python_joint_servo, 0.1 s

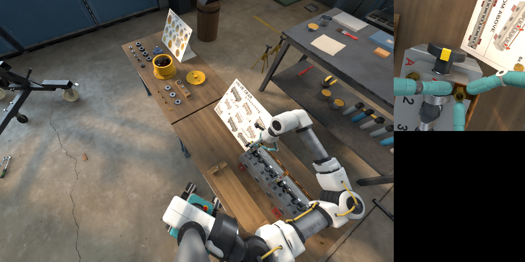R joints 93 44 -78 95 -90 101 -86, 537 -160 174, 0 0 -100, 73 -68 0, 21, tips 0 -17 167, 14 8 167, -15 8 167. Torso joints 311. Base. Camera 91 21 1015, 39 21 -90, 46 -89 -1
arm.servo_j([1.618, 0.774, -1.364, 1.660, -1.573, 1.761, -1.507])
arm.gripper.move(0.021)
arm.move_thumb(0.000, -0.017, 0.167)
arm.move_index(0.014, 0.008, 0.167)
arm.move_middle(-0.015, 0.008, 0.167)
torso.move(0.311)
base.move(0.000, 0.000, 0.000)

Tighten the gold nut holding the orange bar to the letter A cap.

arm.servo_j([1.614, 0.774, -1.360, 1.661, -1.576, 1.765, -2.151])
arm.move_thumb(0.000, -0.016, 0.167)
